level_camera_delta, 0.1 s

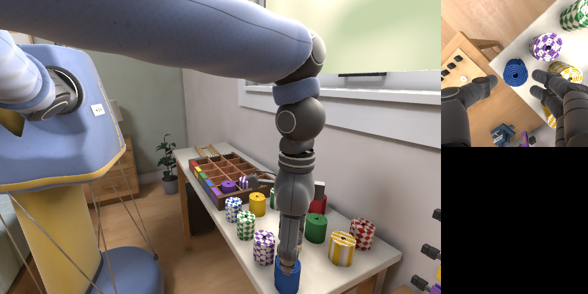R 128 331 341, 0 100 0, 37 0 93, 56, tips 0 -40 177, 15 39 178, -15 39 178. Base. Camera 434, -1 31 95, 100 3 0

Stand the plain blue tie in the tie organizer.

R500519499500501500501t500500500i500500500m500499500 B500500500
